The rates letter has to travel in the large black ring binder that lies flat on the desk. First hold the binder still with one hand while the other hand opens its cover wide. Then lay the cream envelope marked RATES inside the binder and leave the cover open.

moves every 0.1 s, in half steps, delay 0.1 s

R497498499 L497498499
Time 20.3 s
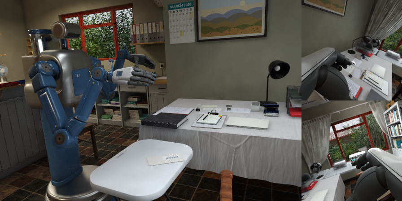C513 R488553604582545534552466421136t521485675i530648677m506649678r482650673l460647646e362629583 L485548779538562431409510460136t521515675i530352677m506351678r482350673l460353646e385611834

Rt510505502i500505498m500501500
Rt552537501i502521490m500513498r500506498l500501499
Rt582580481i505540476m500532493r498517494l496506496
Rt571615452i507548465m500549483r495541479l491514490
Rt514622433i506534473m501551472r494541477l485526478
Rt475587448i503517484m501534475r495534475l487524479
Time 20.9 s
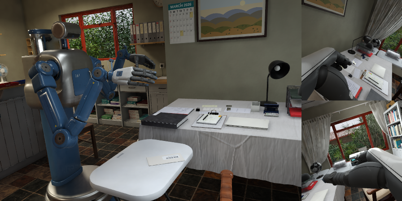C513 R488553604582546534552466421088t612581646i535689653m505692666r479680660l455653642e362629583 L485548779537562431409510460136t521515675i530352677m506351678r482350673l460353646e385611834

Rt473542474i502508492m501517484r497517484l492514486
Rt485513491i501509490l496506493
Rt492504498m500502498l499500499
R495510511497496502500 L502508492502504496500t500497501i500503501m500504500r500504500l500503501
R493526529492490506500 L511526478505510494500t500493501i500507501m500507500r500507500l500505503
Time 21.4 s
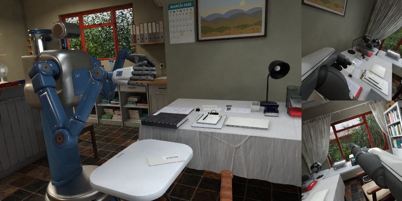C513 R488553604582546534552466421042t580647605i538702641m506718645r475705639l445669628e362629582 L485548779537562431409510460136t521515675i530352677m506351678r482350673l460353646e385612833

R491548550487486509500i500500499 L521550464508516490500t500490501i500510501m500510500r500510500l500507504
R487564565482484510500t501501500l498507491 L529568458510520486500t500489500i500510500m500511500r500510500
R484576575482482510500i500500499 L530580455510522483500t500490500i500510500m500511500r500511500l501506503
R483578577484482511500i500500499e467512501 L530582455511522480500t500490500i500510500m500511500r500511500l501506503
R482576579484484511500i501506493e471512503 L530580455512522479500t500490500i500510500m500511500r500511500l500508503
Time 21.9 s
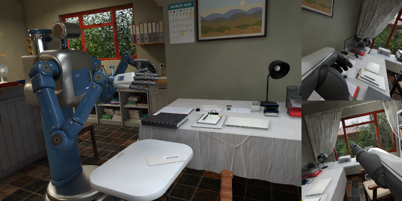C513 R485569619573557537564461434039t579647606i537698645m506718645r475706639l444670626e354632582 L492564769532564430405523477112t522500677i530367678m506367678r482366673l461362651e378622823

R480574577484486509500i501506492e474514508 L529578458512522479500t500489500i500510500m500511500r500511500l500509503
R477576579484486509500e473516514 L528578459514522481500t500489500i500511500m500511500r500511500l500507503
R476576578485486510500e475516517 L527576462512522479500t500489500i500511500m500510500r500511500l500507502
R474574579484488509500e477516523 L525570463512522479500t500490500i500511500m500510500r500510500l500509501
R473574580486488507500e478516525 L525568463512524479500t500490500i500511500m500511500r500510500l500510500
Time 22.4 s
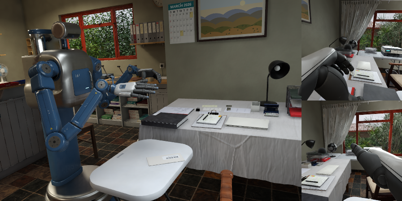C513 R480590640564568536575458448040t579647606i538700643m506718645r475706639l444671626e347636587 L500585759529566431409541501078t522483677i530385678m506384678r482384673l461375655e373629814

R471572581486488507500e479516526 L524564464512524479500t500490500i500511500m500511500r500511500l500510499
R471572581486488507500e482516527 L523562467512524479500t500491500i500511500m500511500r500511500l500510500
R468570581486490507500e483516531 L523558470512524479500t500491500i500511500m500511500r500511500l500510500
R467570582486490507500e484514533 L523554470511526480500t500491500i500506500m500505500r500505500l500511500
R465568583486490507500 L521548471510526479500t500492500i500504500m500505500r500505500l500510500
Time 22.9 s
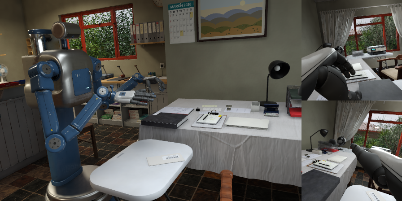C513 R472609661556577531581456461040t579647606i538700643m506718645r475706639l444671626e341641595 L507601750526569433420555526046t521469677i530402678m506402678r482401673l461393655e376630812

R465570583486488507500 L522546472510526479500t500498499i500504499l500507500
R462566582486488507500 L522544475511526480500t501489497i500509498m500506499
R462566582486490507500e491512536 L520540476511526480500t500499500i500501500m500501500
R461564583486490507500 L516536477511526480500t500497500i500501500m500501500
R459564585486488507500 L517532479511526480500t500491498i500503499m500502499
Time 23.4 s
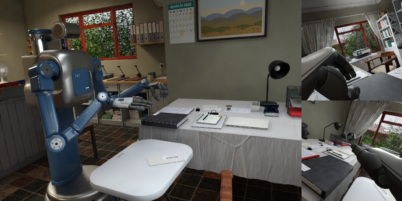C513 R463628682549584524586456475040t579647606i538700643m506718645r475706639l444671626e336645605 L513614743523571433441565548031t522460675i530408677m506406678r482404673l461401655e386631809

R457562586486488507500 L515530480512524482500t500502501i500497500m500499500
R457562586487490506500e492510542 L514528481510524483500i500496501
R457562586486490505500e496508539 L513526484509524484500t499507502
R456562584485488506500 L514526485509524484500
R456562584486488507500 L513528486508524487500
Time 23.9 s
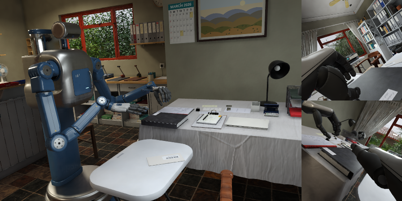C513 R452645704543589516590458489040t579647606i538700643m506718645r475706639l444671626e333648617 L517622738520573435464567565035t521462677i530405678m506405678r482404673l461401655e397630808

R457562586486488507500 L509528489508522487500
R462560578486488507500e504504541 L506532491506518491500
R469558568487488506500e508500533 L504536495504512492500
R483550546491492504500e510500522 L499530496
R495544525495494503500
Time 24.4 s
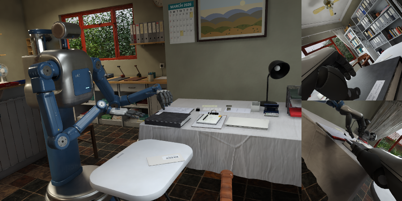C513 R442661724537593507593463503040t579647606i538700643m506718645r475706639l444671626e333649627 L520632736516575436482567572036t521462677i530405678m506405678r482404673l461401655e404630806

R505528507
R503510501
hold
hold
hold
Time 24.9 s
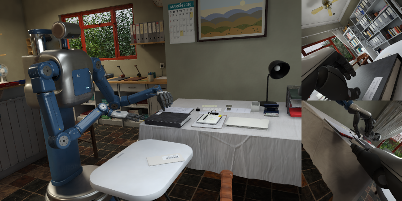C513 R443666726535593507593464505040t579647606i538700643m506718645r475706639l444671626e333649627 L519632736516575436482566573036t521462677i530405678m506405678r482404673l461401655e403630806

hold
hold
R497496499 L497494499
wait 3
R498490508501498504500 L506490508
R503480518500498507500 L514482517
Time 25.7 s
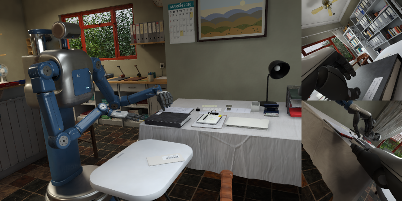C513 R443666726535593507593464505040t579647606i538699643m506718645r475706639l444671626e334649628 L519632736516575436482566573036t521462677i530405678m506405678r482404673l461401655e404630807

R513472525502496510500 L525480526500498500500
R521472527504496509500 L528486527
R524480517503498508500 L523496523501498502500
R520490508503498505500 L515504514
R512496499 L505506507502498499500
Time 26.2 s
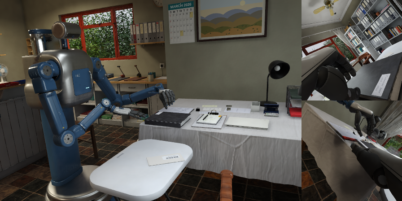C513 R447661732527596509596472507040t579647606i538699643m506718645r475706639l444671626e341648635 L526630742516575436480566573036t521462677i530405678m506405678r482404673l461401655e409627808

Re512498496
hold
hold
hold
hold
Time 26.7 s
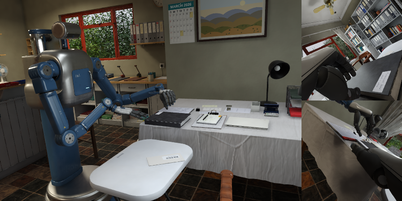C513 R448661732527596511596472507040t579647606i538699643m506718645r475706639l444671626e342648634 L526631743517575437480566573036t521462677i530405678m506405678r482404673l461401655e409627808

R502498499
R505500497
R508502494
R510504493
R510502493
R508502494500502500500
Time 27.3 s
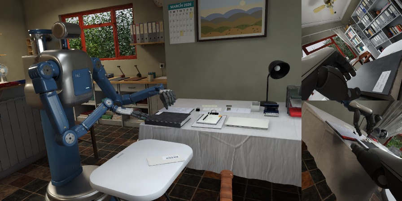C513 R450662731527596511596472507040t579647606i538699643m506718645r475706639l444671626e343647633 L527631743517575437480566573036t521462677i530405678m506405678r482404673l461401655e409627808

R508502494
R510502493
R510502493
R509500492
R509500492
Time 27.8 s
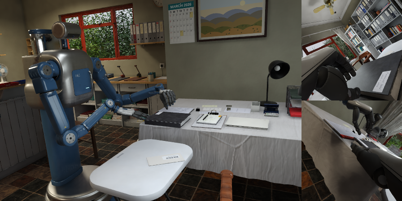C513 R453663729527596510596473507040t579647606i538699643m506718645r475706639l444671626e344647633 L526631743517575437480566573036t521462677i530405678m506405678r482404673l461401655e409627808

R510498493
R510498493
R510498493
R496500501r499502498
hold
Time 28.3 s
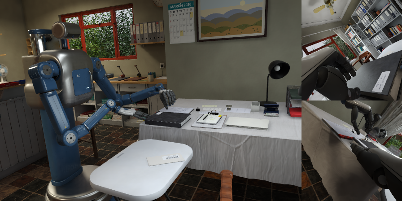C513 R455663728527596510596472507040t579647606i538699643m506718645r476705640l444671626e345647632 L526631743517575437480566573036t521462677i530405678m506405678r482404673l461401655e409627808

Rr499502498
Rr499500500
Rr500499500
L496504498
R499496498 L495514496
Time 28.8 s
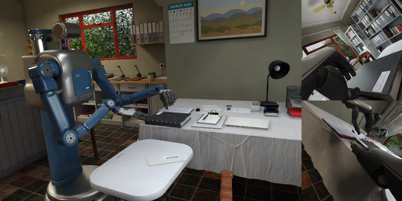C513 R454663728527596510596472507040t579647606i538699643m506718645r475705638l444671626e345647633 L526631743517575437480566573036t521462677i530405678m506405678r482404673l461401655e409627808

L494526495
R501498497 L494534492
L492534489500498500500
L489526484
Rr500499502 L486514480
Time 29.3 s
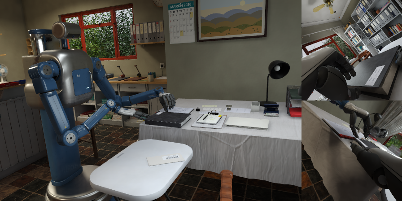C513 R455663728527596510596472507040t579647606i538699643m506718645r475705638l444671626e345647632 L525639740518575437480566572036t521462677i530405678m506405678r482404673l461401655e406630805

R499498498r500500501 L490504482
L492494489500502500500
Rr500501499 L494480495501506497500
R502498499 L494460495502510496500t501499500
L492440491504516495500
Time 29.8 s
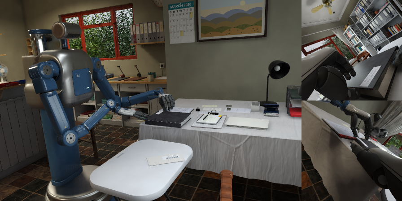C513 R455663728527596510596472507040t579647606i538699643m506718645r476705639l444671626e345647632 L523637738517575436483566574037t520463677i530405678m506405678r482404673l461401655e407630805

R499498498 L487424482503520493500
Rr499502497 L479414470504524492500t502498500
L475406461504524492500
R501496497r498502498 L474402459506522491500
L473404458506520491500
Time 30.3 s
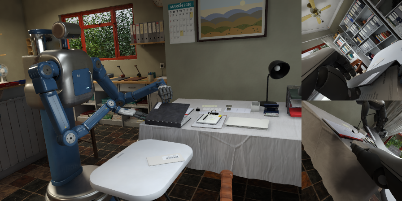C513 R455663728527596510596472507040t579647606i538699643m506718645r476705639l444671626e345647632 L519615730510577438503563578036t522462677i530405678m506405678r482404673l461401655e418623809

L468408454508516490500
R499498498r498503497 L474430462506510491500t500499499
Rr497503496 L485464479
Rr497502497
R500496500r498497502 L498498501497500499500t499500500
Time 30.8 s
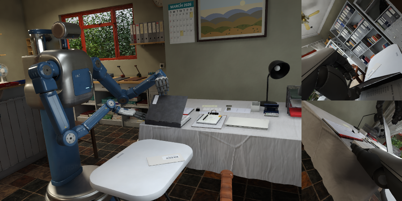C513 R455663728527596510596472507040t579647606i538699643m506718645r475705640l444671626e345647632 L514602723510580441513558580035t522461676i530405678m506405678r482404673l461401655e424618811

Rr497503495
R497484499r499501497
R497458499r500505493e540490487 L499498498497500499500
R505448497r501505494e562484477
R521462488r501505493e554484480 L499496498
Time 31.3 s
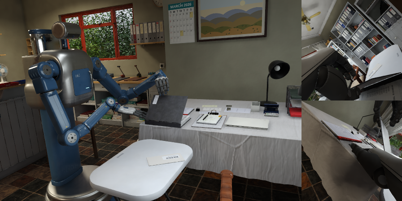C513 R456657728527596510596472506040t579647606i538699643m506718645r474702644l444671626e351645630 L514602723510579439513559579036t522462676i530405678m506405678r482404673l461401655e424619810

R527490483501500502500e531490488 L497494495500502500500t500500501
R525506483r500500499 L494490495502502499500
R515518487r500499500 L490486490502502496500
R505522494 L487478485504502495500t500499500
R499520498r499507492 L483470475505502494500t500499499
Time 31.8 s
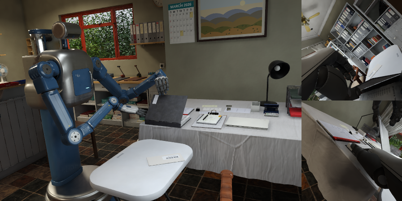C513 R461658725527596511596472506040t579647606i538699643m506718645r476700646l444671626e354644627 L513600721511580440516558580037t521463677i530405678m506405678r482404673l461401655e425618810

Rr499507491 L476460466508502490500
Rr499505492 L467454450511504485500
Rr499503494 L458446432517506479500
R497500499r499503494 L451448422522506475500
Rr499503494 L449456419523508474500
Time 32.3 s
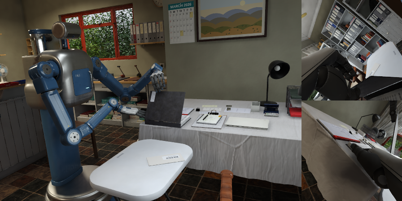C513 R461660725528595510596471506040t579647606i538699643m506718645r476705640l444671626e353644627 L505589708521585451526543586036t521462676i530405678m506405678r482404673l461401655e433612812

Rr498503493 L449468419524510476500
L450476421524512478500
Rm500500499 L450486421525512480500
Rr500500501l499504495 L449494419526514482500
Rm500499501r501499503 L447502417526514482500e572476433
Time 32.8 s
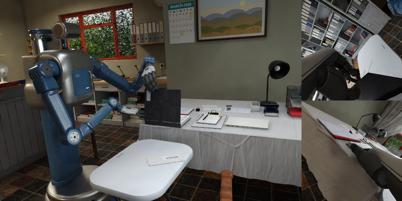C513 R461660725527596511596472506040t579647606i538699643m506719643r474708634l444671625e353645627 L493585688534590471541514590036t521462676i530405678m506405678r482404673l461401655e451600806

Rr501498504 L448510414527516483500e568486416
L446522411526516485500e560492405
Rl500499500 L444530410525516483500e551498399
Rm499499502 L444542412525514480500e541506398
Rm499498502l500499500 L447550417523514477500e529510402
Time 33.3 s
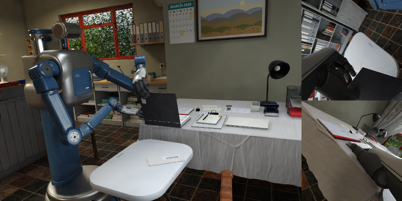C513 R461660725527596511596472506040t579647606i538699643m506719644r475706638l444670627e353644627 L481591667546588489552484584036t521462676i530405678m506405678r482404673l461401655e467597781

Rl499505494 L450560425522514475500
Rm499500500l499506492 L453566433521512474500
Rm500499501l499506492 L458570439521512474500
Rl500503495 L461574444519510472500
L466576451519510472500
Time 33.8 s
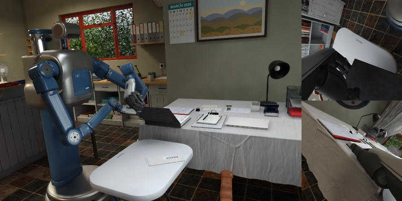C513 R461660725527596511596472506040t579647606i538699643m506718644r475706638l444672624e353645627 L472608650566576501551455573036t521462676i530405678m506405678r482404673l461401655e471601760

L471576459521508474500
Rm500498502l499503496 L477570467517506476500
Rr500500501 L482560474515504480500
L486546483511504485500
L490530490509502492500
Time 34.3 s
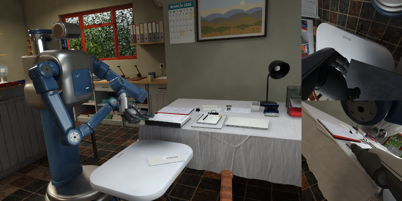C513 R461660725527596511596472506040t579647606i538699643m506718644r475706638l444672624e354645628 L467624642580559509542434562036t521462676i530405678m506405678r482404673l461401655e469604748

Rm500498503r500501499 L494516495504502495500r500501500
Rr500501498 L496506498
Rr500499500
hold
Rr500499501
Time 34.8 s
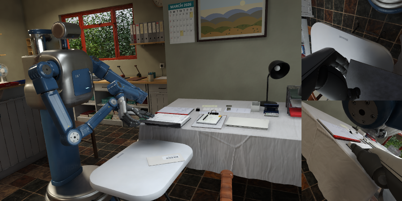C513 R461660725527596511596472506040t579647606i538699643m506718645r475706638l444672624e353645627 L467626642581557509541432561036t521462676i530405678m506405678r482404673l461401655e468605747

hold
R497498499 L497498495
R484490501 L487492475498500501500
R466484500500498500500 L479486452495502503500
R439484479501496497500e467506462 L472480432487504506500
R420488455500494493500m500501499e444506430 L473480426478506510500
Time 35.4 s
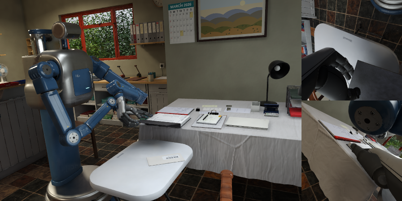C513 R454658724528595511595471508039t579647606i538699643m506716647r475706638l444672624e350645625 L464624633580560506544436563036t521462676i530405678m506405678r482404673l461401655e467606739

R416502432499492491500m500501498e428502404 L478482437471508515500
R425514420499490491500m500501498e423496393 L485488457468508517500e481526528
R438524411499492491500e425486384 L487494475467508518500
R446528408500492493500e427478385 L487496485465508520500
R454530405500494493500e430468388 L485496493465506520500
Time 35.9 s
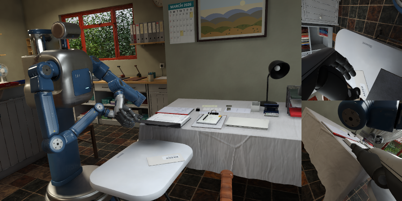C513 R437661703536592513592462514039t579647606i538699643m506717645r475706638l444672624e330644597 L459622621569571484556462574036t521462676i530405678m506405678r482404673l461401655e463612745

R463530404500494493500e435460392 L480500499466506521500
R472530403500494493500e439454399 L476502504466504521500
R479532403499496496500e444452405 L474504511468504520500
R485532401499498496500e451448412 L471506515469502522500
R490530402499498496500 L469506519467500523500
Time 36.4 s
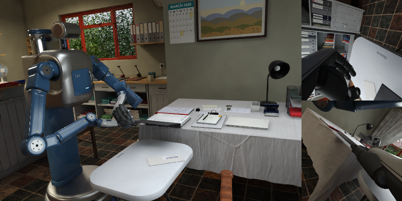C513 R431669678541590515588457518040t579647606i538699643m506717645r475706638l444672624e313632572 L452623621554575461562496578036t521462676i530405678m506405678r482404673l461401655e453619764

R498528402499496496500 L466508521467498523500
R505526402499498496500 L464510525469498522500
R512526402499498496500e476450441 L461514527469496522500e428524586
R516524401 L460514530470496523500e423522585
R525522400 L458518534470494523500e421514586
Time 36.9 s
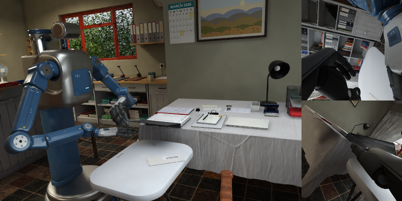C513 R433676652544588516586453521040t579647606i538699643m506717645r475706638l444672624e305618555 L442625626539571442557531576036t521462676i530405678m506405678r482404673l461401655e436626786

R529518402 L460518537471492525500e423506585
R536516402 L460522540471490525500
R542512403 L461524542473488524500
R549508405499500503500 L463528545473486524500
R551504406499502506500 L467530547476484524500
